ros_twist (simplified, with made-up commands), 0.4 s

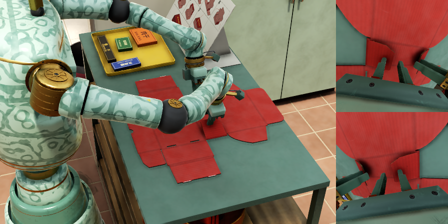R 575 -56 43, 0 35 -94, 2 -94 -35, 32. L 577 49 44, -1 -35 -94, -1 -94 35, 32. Base. Camera 41 -1409 1228, 22 75 -63, 96 -29 -2

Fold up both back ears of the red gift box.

right_twist: {linear: {x: -0.001, y: 0.000, z: -0.026}, angular: {x: 0.08, y: 0.00, z: 0.00}}
right_gripper: {position: 0.032}
left_twist: {linear: {x: -0.001, y: 0.000, z: -0.026}, angular: {x: -0.08, y: 0.00, z: -0.01}}
left_gripper: {position: 0.032}
cmd_vel: {linear: {x: 0.000, y: 0.000}, angular: {z: 0.000}}
